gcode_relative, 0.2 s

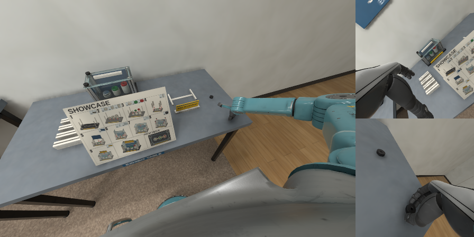R 460 -513 798, 0 0 -100, 49 -87 0, 25, tips 15 24 124, 24 63 125, 7 64 126. L 423 377 1213, 0 0 -100, -100 0 0, 96, tips 15 12 123, 21 -106 124, 4 -106 125. Base. Head -20 52. Camera 127 -26 1390, 58 -21 -79, -34 -94 0

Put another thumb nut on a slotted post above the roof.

T1 G91 G1 X0.0 Y0.0 Z0.0 A0.0 B0.0 C0.0 S23.6
T1 M100 (index) 0.0 -1.8 0.4
